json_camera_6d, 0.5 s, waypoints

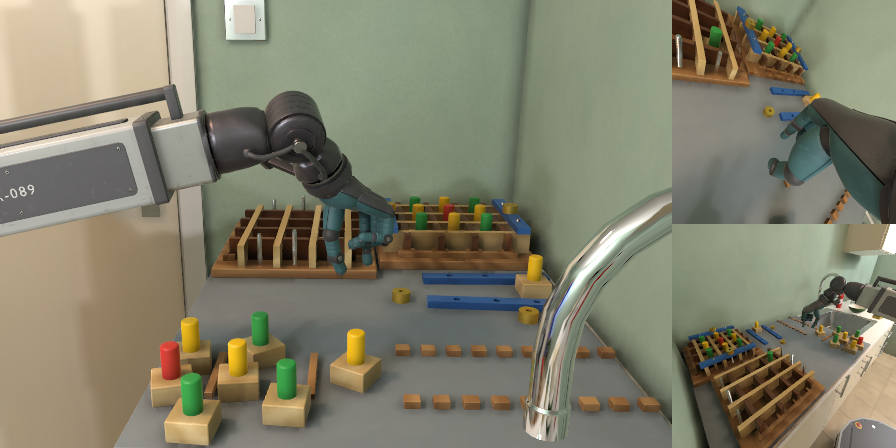R 27 51 892, 1 96 29, 76 -20 62, 17, tips 15 22 122, 15 72 123, 7 37 87, -9 31 78, -18 32 70. Base. Camera 1338, 1 -96 -29
{"arm": {"position": [0.027, 0.051, 0.892], "rotation": [-0.655, -0.216, 0.724, 0.756, -0.196, 0.625], "gripper": 0.017, "thumb": [0.015, 0.022, 0.122], "index": [0.015, 0.072, 0.123], "middle": [0.007, 0.037, 0.087], "ring": [-0.009, 0.031, 0.078], "little": [-0.018, 0.032, 0.070]}, "base": [0.000, 0.000, 0.000]}

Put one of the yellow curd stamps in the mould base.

{"arm": {"position": [0.025, 0.104, 0.762], "rotation": [-0.699, -0.210, 0.683, 0.715, -0.200, 0.670], "gripper": 0.017, "thumb": [0.015, 0.023, 0.122], "index": [0.015, 0.072, 0.123], "middle": [0.007, 0.036, 0.086], "ring": [-0.009, 0.031, 0.078], "little": [-0.018, 0.033, 0.070]}, "base": [0.000, 0.000, 0.000]}
